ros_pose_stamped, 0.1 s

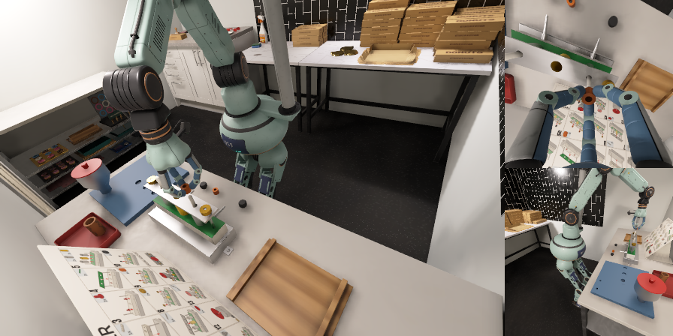R 449 254 1021, 0 0 -100, 12 99 0, 16, tips 0 -15 146, 13 8 146, -15 9 146. Base. Camera 616 687 1397, -52 -56 -65, -62 77 -17
pose: {position: {x: 0.4493, y: 0.2537, z: 1.0208}, orientation: {x: -0.059, y: -0.998, z: 0.002, w: 0.001}}
gripper: {position: 0.0157}
thumb: {thumb_x: 0.0000, thumb_y: -0.0146, thumb_z: 0.1464}
index: {index_x: 0.0132, index_y: 0.0078, index_z: 0.1460}
middle: {middle_x: -0.0152, middle_y: 0.0087, middle_z: 0.1460}
base: {forward: 0.0000, left: 0.0000, turn_left: 0.000}

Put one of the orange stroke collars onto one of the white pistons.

pose: {position: {x: 0.4493, y: 0.2537, z: 1.0148}, orientation: {x: -0.059, y: -0.998, z: 0.002, w: 0.001}}
gripper: {position: 0.0009}
thumb: {thumb_x: 0.0000, thumb_y: -0.0038, thumb_z: 0.1415}
index: {index_x: 0.0003, index_y: 0.0002, index_z: 0.1382}
middle: {middle_x: -0.0015, middle_y: 0.0009, middle_z: 0.1382}
base: {forward: 0.0000, left: 0.0001, turn_left: 0.000}
